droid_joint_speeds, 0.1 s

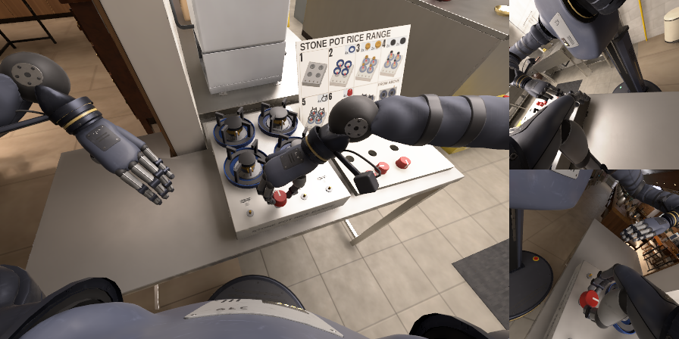R joints 98 42 -101 125 109 -49 -31, 342 -32 117, 1 0 -100, -28 96 0, 24, tips 15 26 124, 23 65 125, 7 65 125, -10 44 56, -22 42 51. L joints 62 81 -54 123 127 -90 -73, 320 280 161, 0 1 -100, 45 89 1, 96, tips 15 31 112, 21 -124 112, 4 -125 113, -12 -125 109, -29 -121 89. Torso joints 644. Base. Camera 122 6 525, 58 5 -82, 9 -100 0

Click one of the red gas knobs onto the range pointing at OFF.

[-0.10, 0.07, -0.04, 0.05, -0.11, 0.13, -0.01, 0.90, 0.000, 0.000, 0.000, 0.000, 0.000, 0.000, 0.000, 0.000, 0.000, 0.000, 0.000, 0.000, 0.000, 0.000, 0.000, 0.00, -0.01, 0.00, 0.01, 0.00, 0.00, 0.02, 0.00, 0.000, 0.000, 0.000, 0.000, 0.000, 0.000, 0.000, 0.000, 0.000, 0.000, 0.000, 0.000, 0.000, 0.000, 0.000, 0.000, 0.000, 0.000, 0.00]
